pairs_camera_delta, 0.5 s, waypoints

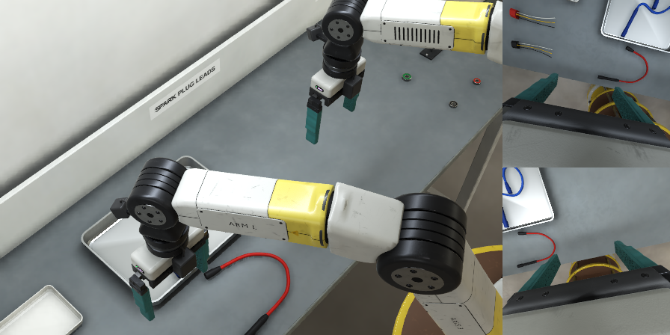R 161 -96 1378, -1 62 78, 68 -57 47, 110. L -127 198 1129, -1 62 78, 68 -57 47, 110. Camera 1318, 1 -62 -78

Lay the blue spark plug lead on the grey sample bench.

L: position x=-6 y=-6 z=+25 grip=-10
